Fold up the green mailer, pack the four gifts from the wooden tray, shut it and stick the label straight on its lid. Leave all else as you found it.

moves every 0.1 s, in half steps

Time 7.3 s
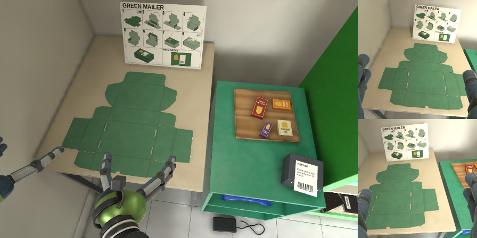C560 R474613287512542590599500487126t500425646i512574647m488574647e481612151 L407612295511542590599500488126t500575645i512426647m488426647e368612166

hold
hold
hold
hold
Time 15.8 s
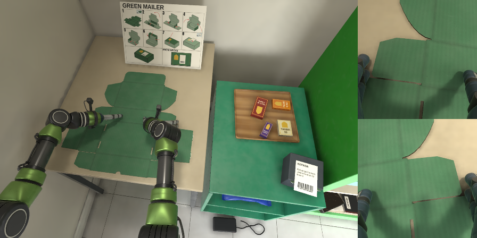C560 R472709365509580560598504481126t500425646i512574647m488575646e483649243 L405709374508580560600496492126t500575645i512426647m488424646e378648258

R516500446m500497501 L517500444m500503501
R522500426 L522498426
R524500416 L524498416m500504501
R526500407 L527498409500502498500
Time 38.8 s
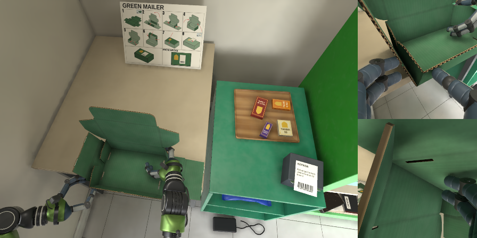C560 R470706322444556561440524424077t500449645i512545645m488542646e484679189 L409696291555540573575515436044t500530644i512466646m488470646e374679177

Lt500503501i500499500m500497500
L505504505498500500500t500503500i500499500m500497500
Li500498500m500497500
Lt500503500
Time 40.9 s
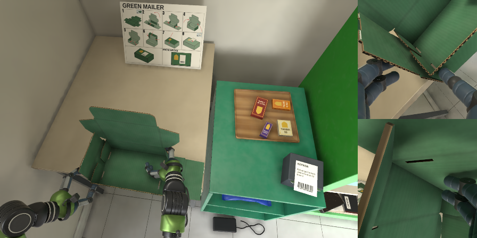C560 R470706322444555562440524424077t500449645i512544645m488542646e483679188 L409691296525552582548567443057t500539646i512463647m488468646e372680182

L518494507531502541500t500494499
L537496503525502534500
L555498499517500523500t500493500i500503500m500503500
L563504498504496499500i500504499
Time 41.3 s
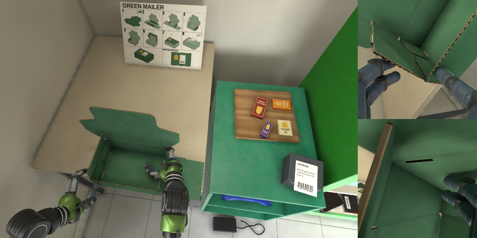C560 R470706322444556562440525424077t500449645i512544645m488542646e483679188 L413689296517545588535581452052t500536645i512464647m488469646e370680180

L563510498493492477500t500496500i500503499m500502500
L557514499486488460500t500499500
L557516499482486453500i500501500m500499500
L553520500480486451500t500501500
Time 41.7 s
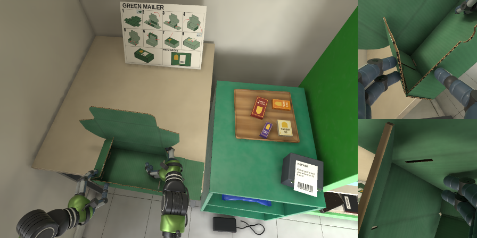C560 R470706322444556562440525424077t500449645i512544645m488542646e483679188 L423690294520547586554568451050t500533645i512464646m488468646e370680181

L551524500478490451500
L541528502478496460500t500501501m500503500
L529532504478504472500m500504500
L514530507481516498500
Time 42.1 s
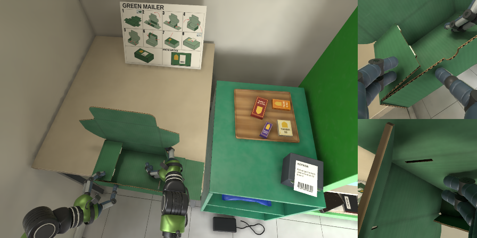C560 R470706322444555562440525424077t500449645i512544645m488542646e483679189 L429693294528551581568549445053t500534645i512465646m488462647e370680182

L502526508486528523500t500501500i500499500
L491522508488536541500t500503500m500501500
L487520507491538549500
L485520507496532552500t500503500i500498500
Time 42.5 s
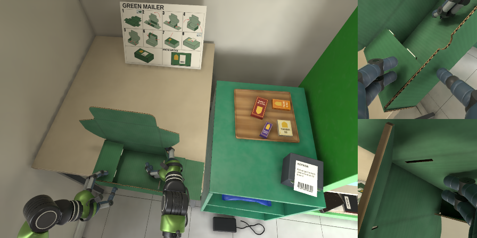C560 R470706322444555562440524424077t500449645i512544645m488542646e484679188 L428695294531561573545559432056t500537646i512465646m488463647e373680189

L485522509503528555500t500504500i500496500m500498500
L485522509509526555500t500504500i500496500m500497500
L485520509511524557500
L485520507513524556500i500498500
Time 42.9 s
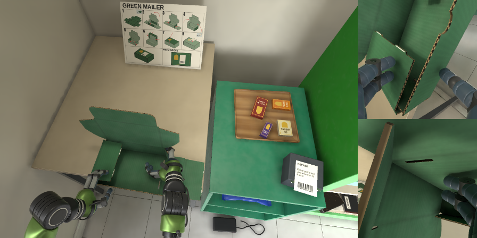C560 R470706322444555562440524424077t500449645i512544645m488542646e483679188 L425698295522565573514572432063t500540646i512461646m488459646e376680194

L485518507515524556500
L484514509515524554500
L484512509513524555500t500501500i500499500
L484506509509524555500
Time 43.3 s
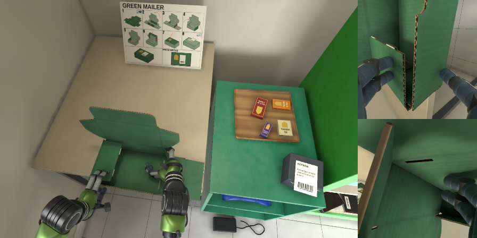C560 R470706322444555562440524424077t500449645i512544645m488542646e483679188 L422699295513563576485577438065t500541646i512459646m488459647e377680194

L483504507507526556500
L483500507507526556500
L483500505507528556500t500501500i500501501m500499500
L485496505505526556500i500503501
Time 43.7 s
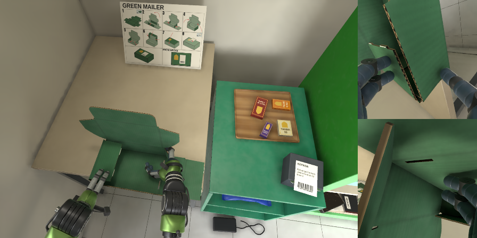C560 R470706322444555562440524424077t500449645i512544645m488542646e483679188 L419698296505562579449569449067t500542646i512455647m488459647e378679195

L485492505503526556500t500501500
L487490507501526555500i500506500
L488492511502528553500t500499500i500502500m500501500
L489496516505532544500t500494500i500505500m500505500
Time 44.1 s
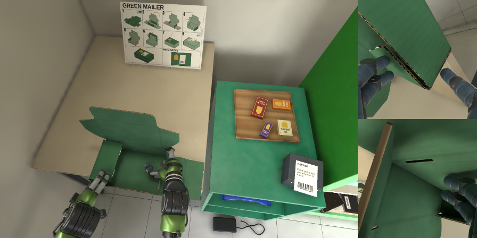C560 R470706322444555562440524424077t500449645i512544645m488542646e483679188 L416696297498560580424551460068t500542646i512453647m488459647e380679196

L492502522508536531500
L495510525510540508500i500505500
L498514529508542490500t500495499i500507499m500504499
L500518529505542476500
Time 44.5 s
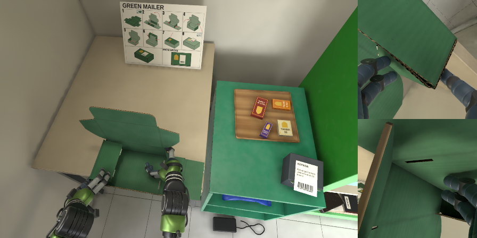C560 R470706322444555562440525424077t500449645i512544645m488542646e483679188 L416696300514556582415549481059t500536645i512456646m488464646e376680192

L503518526503540473500i500505500m500502500
L505518524501534473500t500495499i500507500m500504500
L506516519502528477500t500494499i500508500m500504500
L505512513501518485500t500493500i500508500m500505500
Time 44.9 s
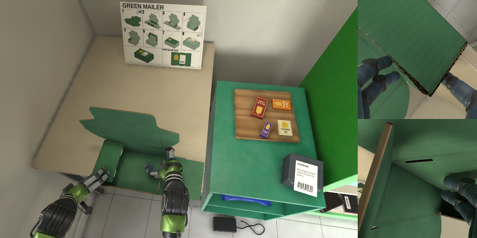C560 R470706322444556562440525424077t500449645i512544645m488542646e483679188 L416698303537551577420560498054t500534644i512457646m488468646e373680187

Lt500492500i500509500m500504500
Lt500491499i500511499m500505499
Lt500491498i500512499m500505499
Lt500490498
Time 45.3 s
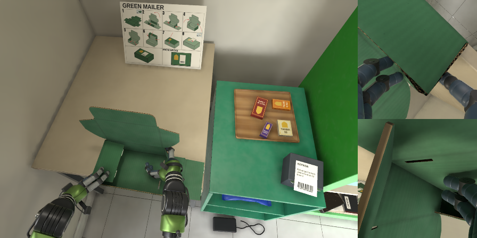C560 R470706322444556562440525424077t500449645i512544645m488542646e483679188 L416698303539551577421562500049t500532644i512459646m488473645e372680186

Lt500492499i500510499m500501500
L507506507t500494500i500507500m500499501
Lt500496500i500506500m500498501
L507506507493506504500
L508506509488510511500t500496500i500505500m500498500
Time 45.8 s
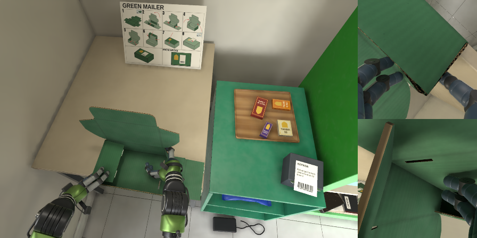C560 R470706321444556562440525424077t500449645i512544645m488542646e483679188 L416698303539551576421561500049t500533645i512460647m488472646e372680186

L507506513479518518500
L507506515475522526500t500494499i500507499m500500499
L505508515472524532500t500484496i500514498m500508498
L505512513470522535500t500483496i500514498m500510498
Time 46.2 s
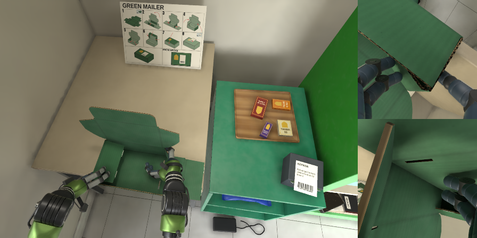C560 R470706322444556562440525424077t500449645i512544645m488542646e483679188 L416698304540565565414551501046t500531644i512462646m488473645e376680194

L502514512469520537500t500483496i500515498m500510498
L502516512469518537500t500484496i500513498m500511498
L506518519470522535500t500484496i500511499m500512498
L510522529471528530500t500484495i500509498m500513497
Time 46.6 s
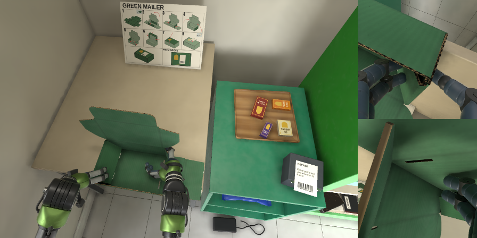C560 R470706322444556562440525424077t500449645i512544645m488542646e483679188 L415700305530582549406533504027t500522643i512475645m488479644e381678205

L513524534474530524500t500484496i500508499m500511498
L513526534477526519500t500483495m500512497
L513532526487518527500t500484495i500508498m500511498
L514538520496510542500t500484494i500508498
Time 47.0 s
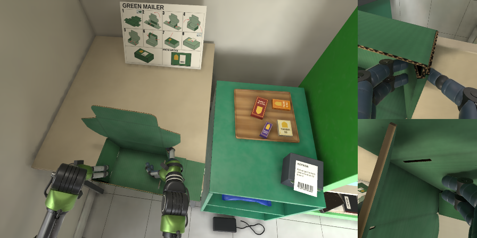C560 R470706321444555562440525424078t500447645i512542645m488542646e484679188 L415702309525591534403521515020t500518642i512480644m488482643e385675214

L513538514502504542500t500484494i500509498m500511498
L511534512502502532500t500484494m500512498
L508532511500500512500t500483494i500509498
L504530511498500498500m500512497
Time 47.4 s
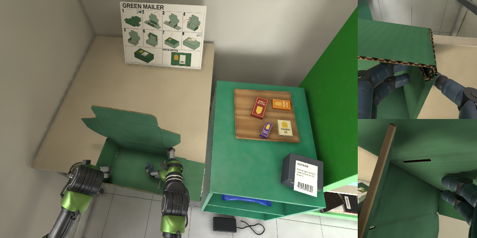C560 R470706321444555562440525424078t500446645i512541645m488542646e484679189 L416702309508593536401502516018t500518642i512481643m488484643e388674215

L502528512495502485500t500482493i500509498
L498524513493502475500t500481493i500510498m500513497
L496522513491502465500t500480492m500514496
L495522513490500461500
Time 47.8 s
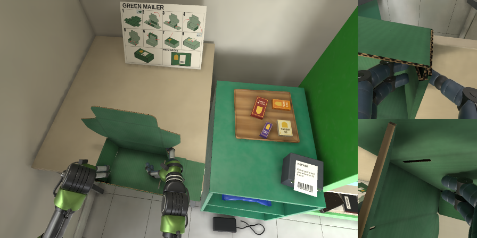C560 R470706321444555562440525424078t500447645i512541645m488542646e484679189 L415703309519592534402514517017t500516641i512481644m488482644e386675214

L495520513493500463500i500513496m500516494
L494520511493500467500t500482492
L494518511496500472500
L496516511496498478500
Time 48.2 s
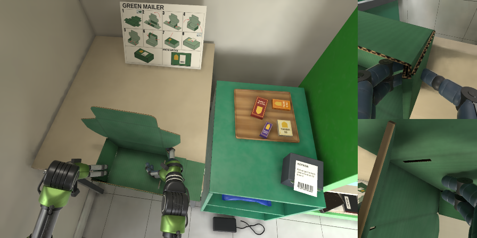C560 R470706321444555562440525424078t500447645i512541645m488542646e484679188 L414703309535588531406531517015t500512639i512479645m488479645e382676213

L498516511497498486500t500486495m500521493
Li500516494m500522492
L502514510499498506500
L506516511500498522500
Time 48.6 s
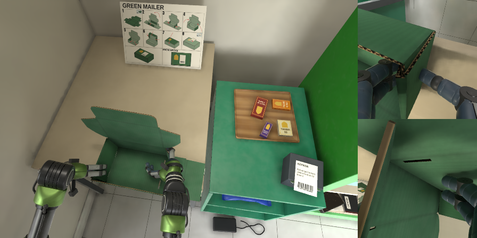C560 R470706321444555562440525424078t500447645i512542645m488542646e484679188 L414703310541586531409538517014t500510638i512478645m488478646e381676213

L508518511504498542500
L512522510507498558500
L512528508509498566500
L512534508509498567500
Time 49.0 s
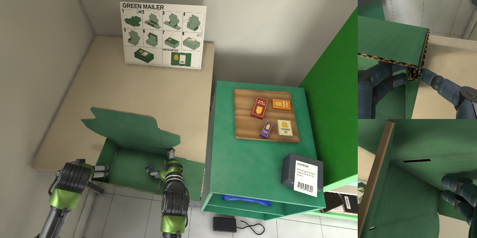C560 R470706321444555562440525424078t500447645i512541645m488542646e483679188 L414703310516592535402510518014t500511640i512480643m488481644e386675214

L510538508511498563500t500485493i500514496m500518494
L508544509511498557500
L505546507510500549500
L504548507509502543500
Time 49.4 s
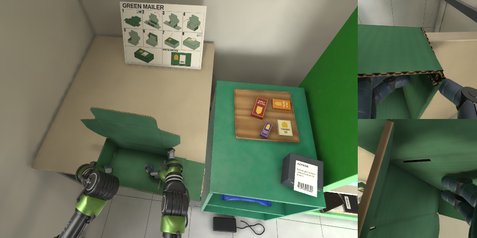C560 R470706321444555562440525424078t500447645i512541645m488542646e483679189 L415704309486590542404478515016t500515641i512481642m488484642e392674215

L502548508507502533500
L498546509503502526500
L496544509501502516500t500478490m500512498
hold
